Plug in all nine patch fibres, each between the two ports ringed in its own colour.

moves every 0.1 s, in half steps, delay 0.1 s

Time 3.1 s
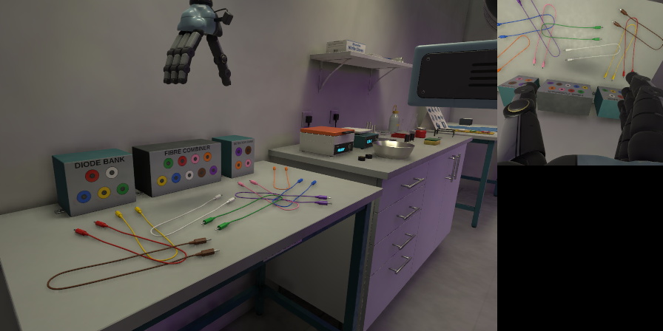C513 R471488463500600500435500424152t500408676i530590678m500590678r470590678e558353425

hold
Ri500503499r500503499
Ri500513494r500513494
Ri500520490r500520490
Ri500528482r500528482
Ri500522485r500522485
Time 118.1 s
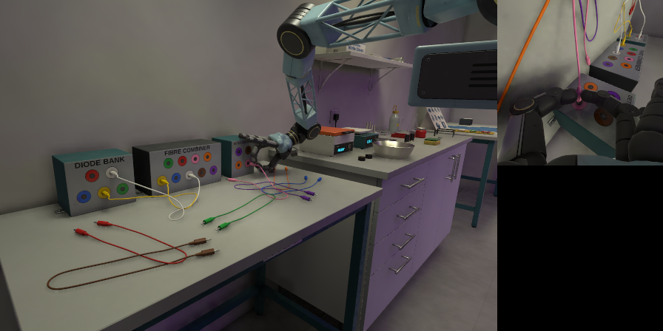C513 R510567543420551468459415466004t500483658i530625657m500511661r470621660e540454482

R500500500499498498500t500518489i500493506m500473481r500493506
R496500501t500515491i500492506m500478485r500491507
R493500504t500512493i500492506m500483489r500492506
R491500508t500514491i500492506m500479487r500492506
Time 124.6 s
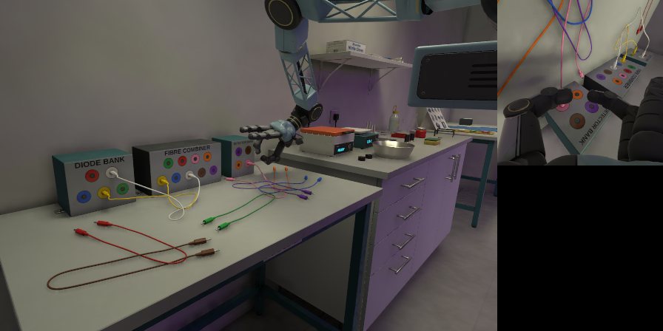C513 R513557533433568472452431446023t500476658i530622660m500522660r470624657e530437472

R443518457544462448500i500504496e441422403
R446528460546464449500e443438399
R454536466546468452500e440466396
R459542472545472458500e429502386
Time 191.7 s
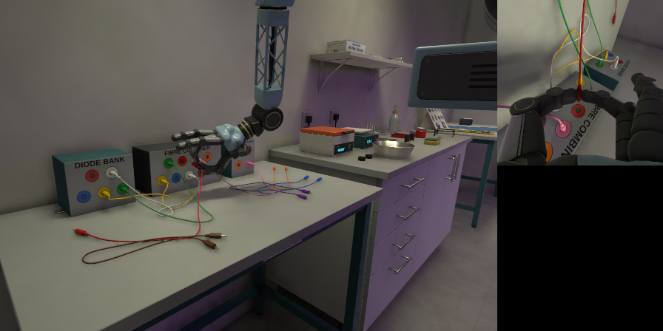C513 R462554481420555478457420459004t500484659i530598675m500511661r470600674e526408455

hold
Ri500498501r500498501
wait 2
R494498508499496498500
R486498518497492497500
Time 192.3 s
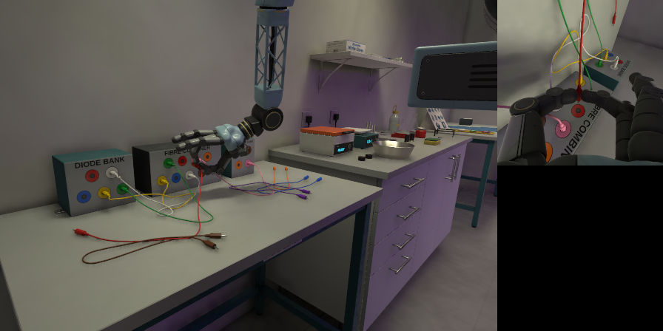C513 R462554481420555477457420459004t500484659i530595676m500511661r470595676e526408455

R480498526496490495500
R478498527496492495500
R480498523497496497500
R483500520t500513492m500480487
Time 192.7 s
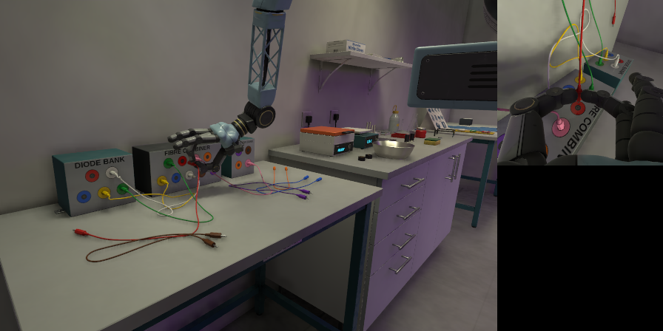C513 R458553486423557471457420458004t500484659i530595676m500511661r470595676e526410456

R486500515t500515491m500477485
R488498513t500517489m500474482
R491498511t500519487m500471479
R491498511t500522485m500468476
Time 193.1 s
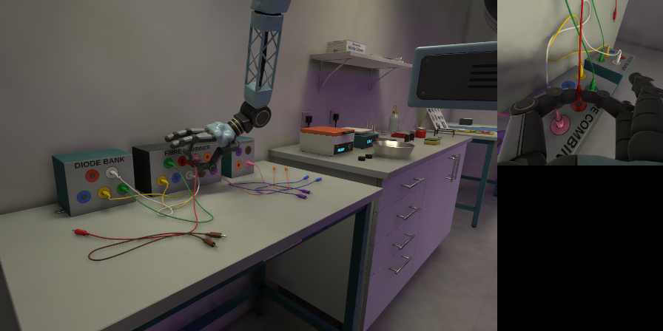C513 R455554489423557471457420459004t500483659i530595676m500511661r470595676e525412457

R494498508t500523484m500467474
Rt500524483m500466473
Rm500465472
Rt500525482
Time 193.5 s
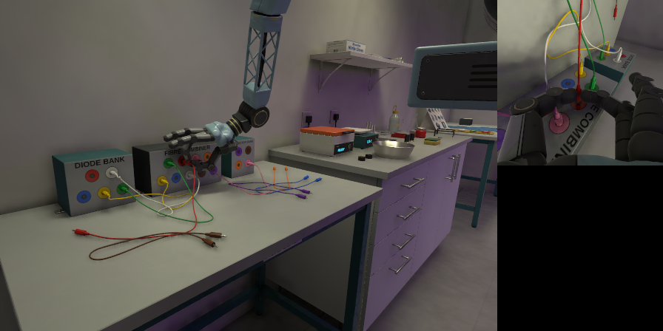C513 R454554490423557471457420459003t500483660i530595676m500510661r470595676e525413457

hold
R501498502499498496500
R500498500495498494500t500523483m500473479
hold
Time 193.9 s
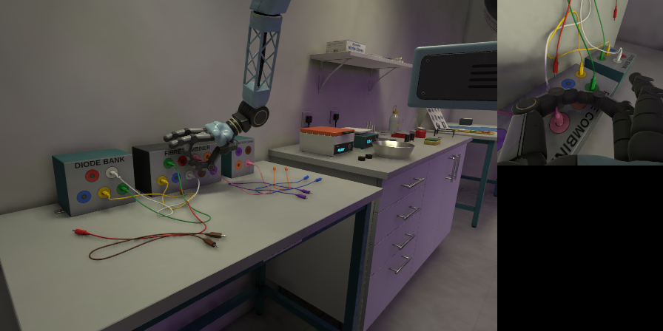C513 R454554490423557470456420459000t500486658i530595676m500503656r470595676e525413457

R501498502497500497500
hold
R500498500
R500500500500500500500
hold
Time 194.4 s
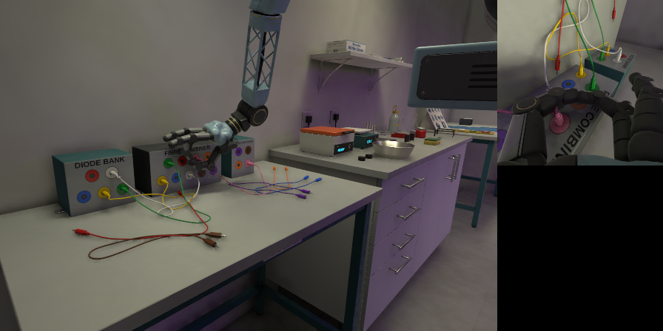C513 R454553490425558469454420461000t500486659i530595676m500503656r470595676e525413457

hold
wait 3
R501498502501502502500
Rt500518487i500505497m500478485r500505498
R500498500503502500500t500507494i500517491m500495496r500517491
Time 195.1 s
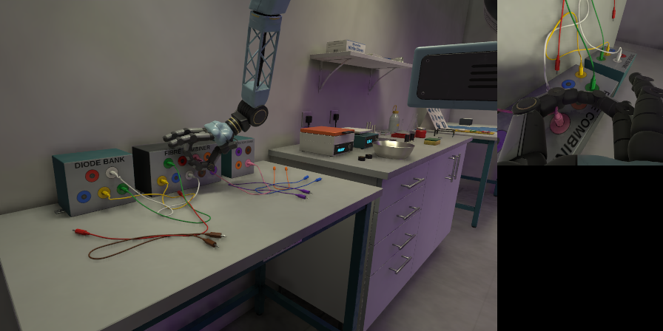C513 R454553490424557469455420461000t500486659i530595676m500503657r470595676e525413457

R500500500503502500500t500497498i500524485m500510502r500522487
R502500499t500495499i500520487m500513503r500519488
R504500499501502502500t500494499i500515488m500512504r500514489
R511500491t500495500i500509492r500510492
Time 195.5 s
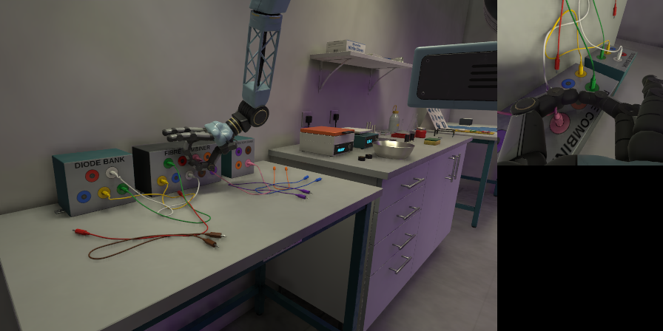C513 R454553490423557471455420461001t500484658i530615664m500509657r470615665e525412457

R517500480503500500500t500496500i500506495
R519500476507504505500t500498500
R517502477509510508500t500501500
R511504485507508505500
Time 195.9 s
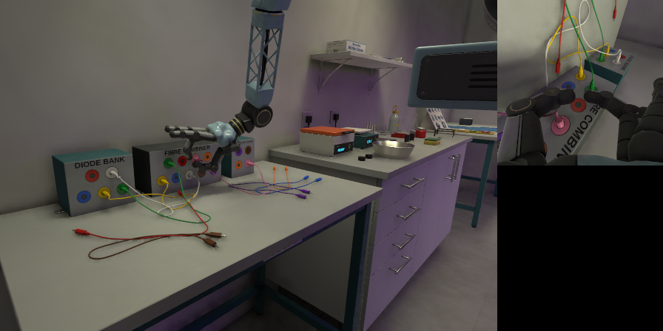C513 R456553487422557473455420460013t500480657i530624657m500516660r470622659e526410456

Rr500502498
hold
R500500500
R502498499502500499500t500498500m500502500
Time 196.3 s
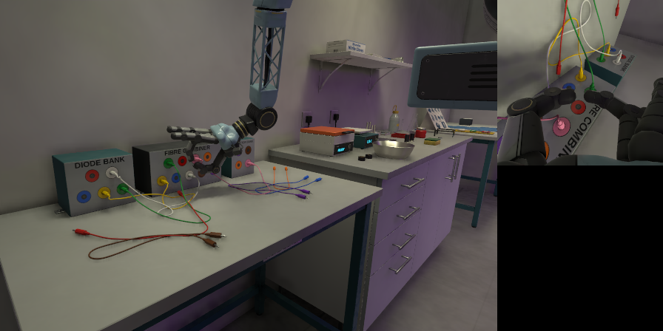C513 R458554485420556479456420459012t500481657i530625656m500516660r470623659e526409456

R509496495505498493500m500503500
R516494491509498486500
R524496482516496473500
R530504474522494462500
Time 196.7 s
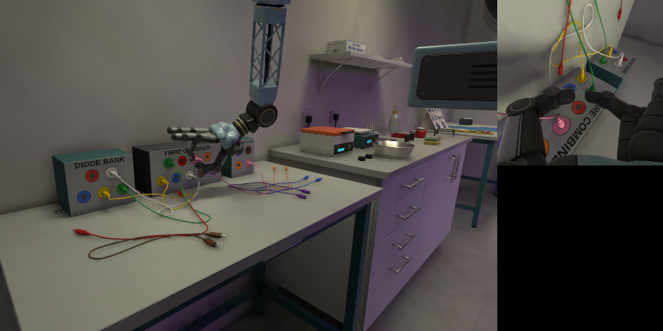C513 R460553484423560480453424456016t500479658i530625657m500519660r470623659e525406453

R523516472526492453500r500503497
R514530477526492448500
R500540484523494448500
R488544486522496452500e440524398
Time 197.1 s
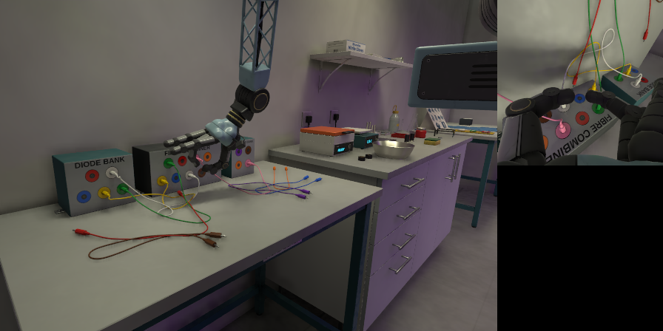C513 R465557479445583488436449442017t500479657i530625657m500519660r470623659e519397436

R481542490521498455500
R472540490520500459500
R467536489518502463500
R463534485515502471500
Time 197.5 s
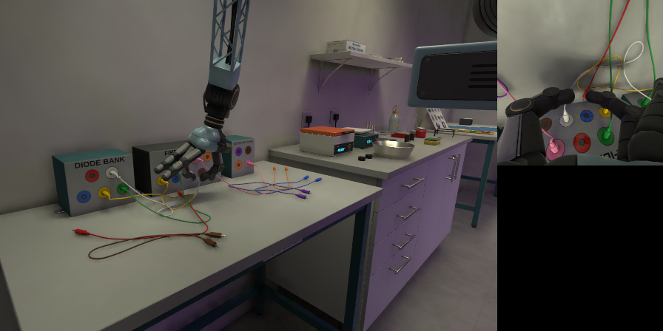C513 R462566477474597500426480436017t500479657i530625657m500519660r470622659e506405415

R460530476513500478500
R466526477508500488500
R472522480
R485512492
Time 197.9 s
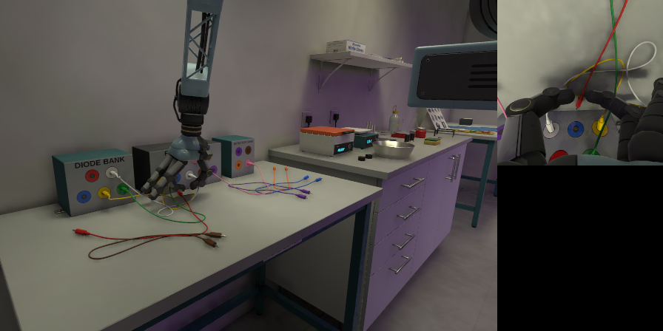C513 R455572473490599507424497436017t500479657i530625657m500519660r470622659e497420396

hold
hold
R502500499
hold
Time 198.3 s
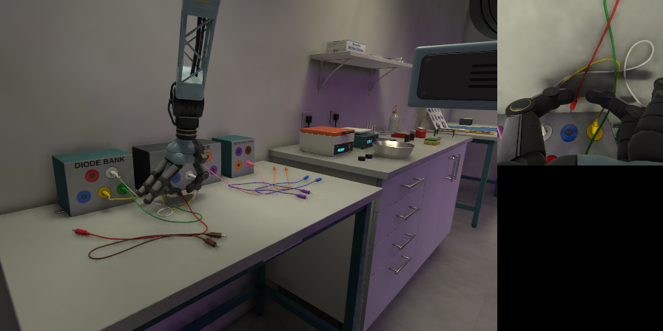C513 R453574472490599508423498436017t500479657i530625657m500519660r470622659e497422395

R500502500r500502498
R498508501m500499500r500504497
R497516503
R498520501r500503498
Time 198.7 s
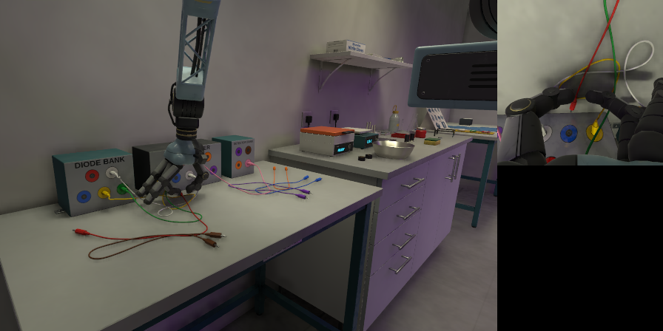C513 R453575472490599508423498436017t500479657i530625657m500519660r470622659e496423395

R500520500
R500516500
R500512500
R500508500
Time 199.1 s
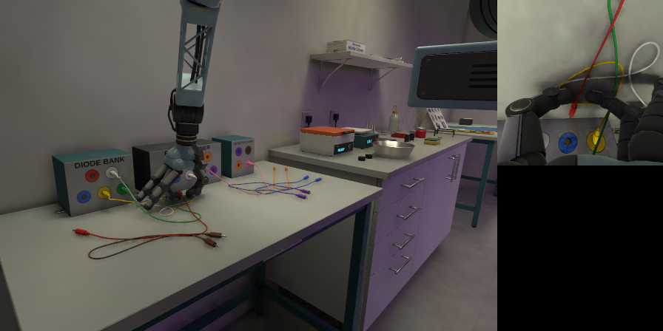C513 R453578472490599508423498436016t500479657i530625657m500518660r470625656e496426396

R500504500t500501501
Rr500501499
hold
hold
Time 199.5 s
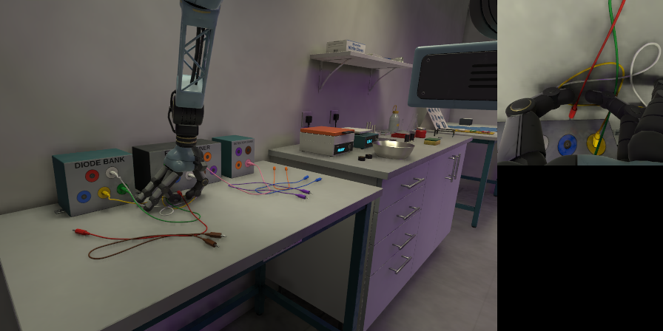C513 R453579472490599508423498436015t500479657i530625657m500518660r470624658e496426396

hold
R500504500t500502500m500498500r500501499
Rt500504500m500495500
hold
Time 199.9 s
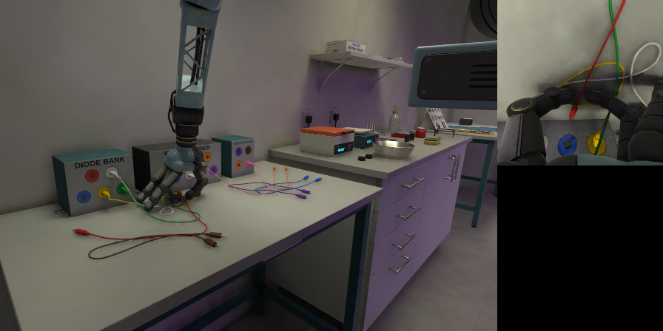C513 R453579472490599508423498436013t500481657i530625657m500517660r470624658e496426396

Rt500504500m500495500
Rt500503501m500496501
Rt500503501m500496501
Rt500503501m500495501
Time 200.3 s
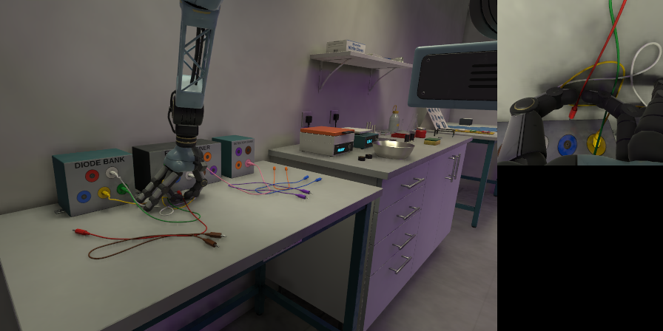C513 R453580472490599508423498436003t500485657i530625657m500512660r470623658e496426396

Rt500504500m500495500
Rt500504500m500495500
Rt500504500m500495500
Rt500504500m500495500
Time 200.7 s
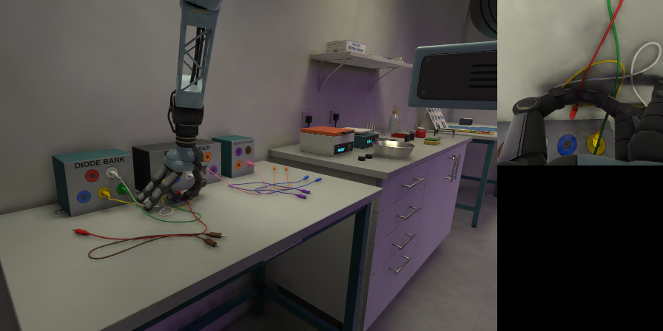C513 R452579472490599508423498436000t500488658i530625657m500508660r470623658e496426396

Rt500505497i500498502m500490494r500500499
Rt500513491i500494505m500478484r500497502
Rt500520485i500493506m500468473r500494505
Rt500521485i500492506m500467473r500493506
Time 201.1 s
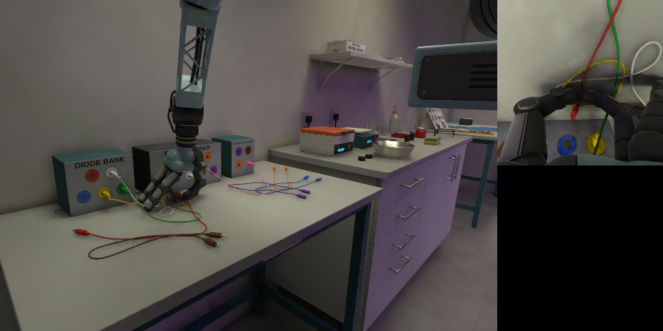C513 R452580472490599508423498436000t500489658i530622659m500507660r470618662e496426396

Ri500492506r500494504
Rr500495503
Ri500492506r500496503
R503504500500500500500r500492505
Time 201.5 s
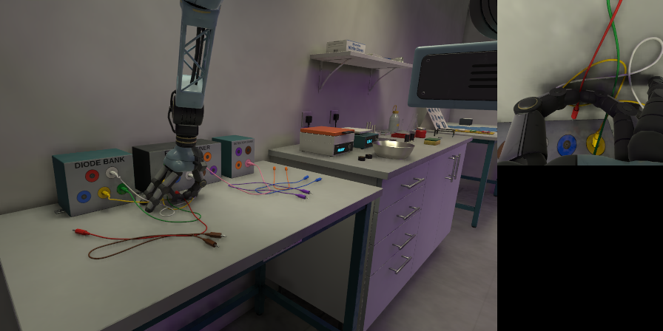C513 R452580472490599507423497436000t500489657i530619662m500507660r470611668e496426397

R504504502495500504500i500492506
R504502502492500509500r500496502
R504498505489500512500i500492505r500496502
R503496503488500513500i500492505r500496502
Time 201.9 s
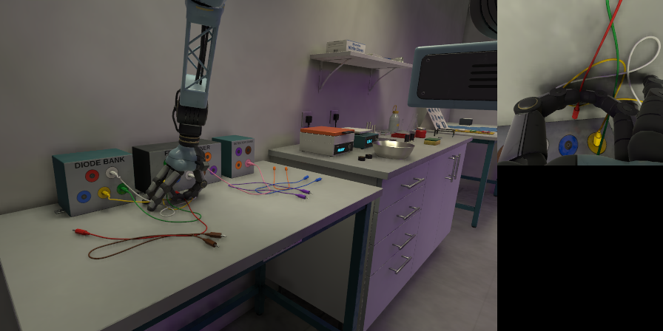C513 R452579472485599503424490436000t500489657i530612667m500507660r470605672e497424401

Ri500492505r500495503
Ri500492505r500495502
R500500497498500501500t500519487i500492505m500470476r500496502
Rt500516489i500491504m500474481r500495502
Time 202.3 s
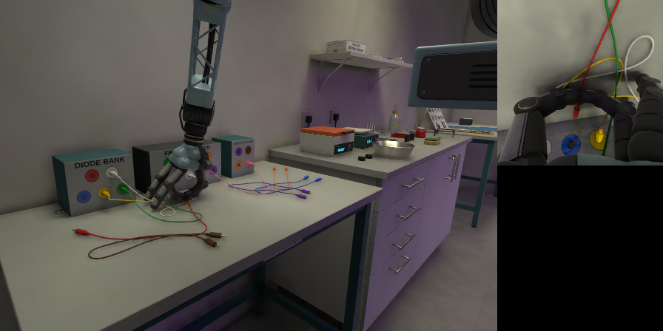C513 R453579472480598499424484437000t500489657i530603672m500507660r470599675e499420409

Rt500513492i500491504m500478485r500492504
Rt500510494i500493503m500483489r500494503
Ri500495502r500496501
Ri500498501r500500499
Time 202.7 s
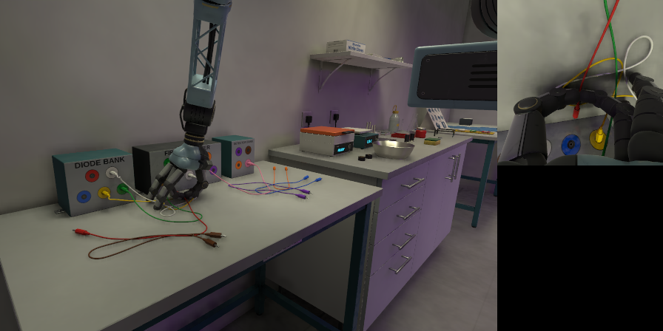C513 R453579472480598499424483437000t500489658i530595676m500507660r470593678e499420409

Rt500511493m500482488
R503494500i500499500m500481488r500502499
R506482498t500512492i500500499m500480487
R515466492498500501500i500501500e514460501
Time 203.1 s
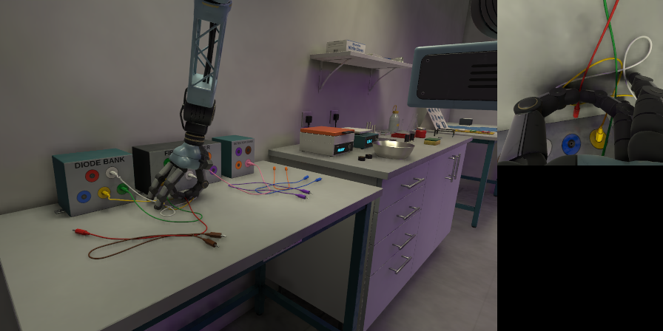C513 R453578472480598498424483437000t500489658i530593677m500507661r470593677e500420409

R525452486497500503500t500510494i500501500m500482489
R541452483495500507500r500501500
R557460477492500509500t500511493m500482488
R571476472491500511500
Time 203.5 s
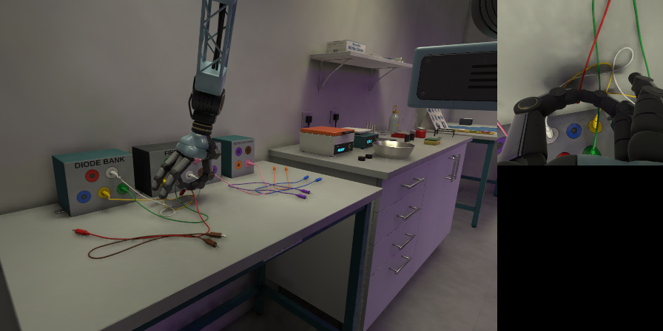C513 R459569469476597496425479437000t500488658i530594677m500507661r470594676e504409411

R577490467491500508500t500513491m500478485
R580508464t500515490m500476483
R577520464t500513491m500478485r500499500
R573532471t500512492i500498501m500480487r500498501
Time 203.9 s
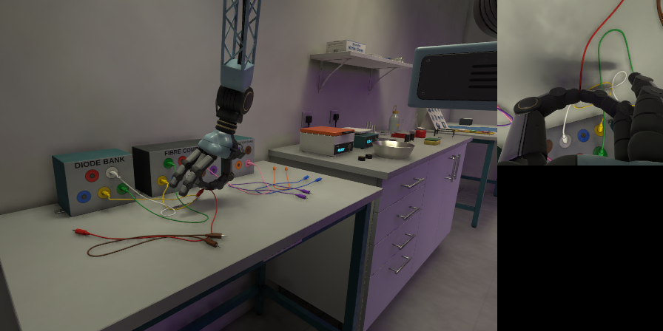C513 R475568462471595492426473438000t500489658i530594677m500507661r470595676e511398419

R564536476t500511493i500499500m500482488r500499500
R551534482
R535528485i500501499
R523520490r500501500
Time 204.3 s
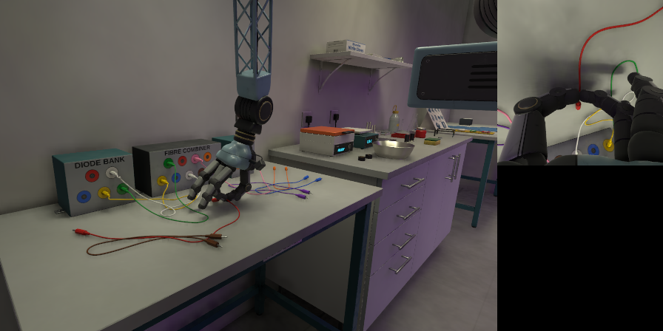C513 R487575457471596492426473438000t500488658i530593677m500507661r470593677e512400422

R513510494
R506504498r500501500
hold
hold
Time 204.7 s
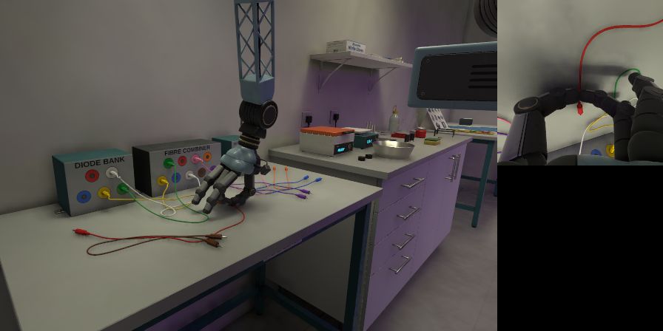C513 R490577456472596492426473438000t500488658i530594676m500507661r470594677e511402422

hold
hold
hold
hold
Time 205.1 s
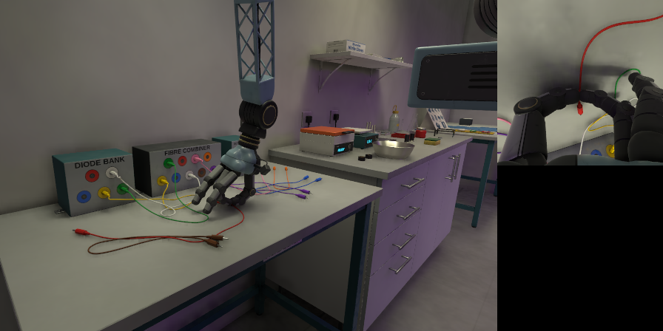C513 R490577456472596492426473438000t500488658i530594676m500507661r470594677e511402422

Rt500510493i500501500m500483489r500501499
R502496499t500504496i500510496m500491493r500509495
R502494499t500494499i500520489m500505497r500522487
R498494501501500502500t500488500i500526483m500514499r500522486
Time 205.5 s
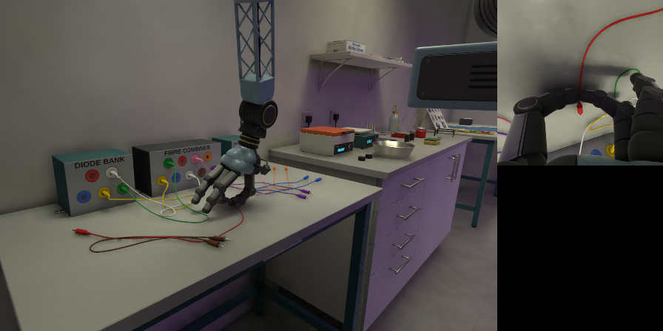C513 R490577456472596492426473438000t500488658i530599674m500507661r470598674e511402422

R491492508510498502500t500488500i500521485m500516500r500516489
R484490512518496503500i500513490r500512491
R479492513524494503500t500496500i500506495m500505501r500509493
R479498513525494504500
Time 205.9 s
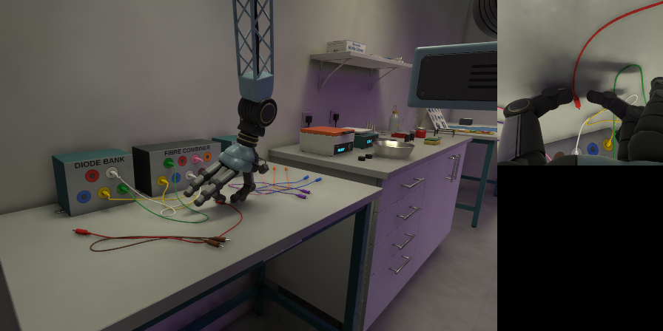C513 R488575457471596497427476436020t500477658i530622659m500521660r470618662e510401418

R478500514527494506500
R478500514527492506500
R478500514528492505500
R481500514527492506500
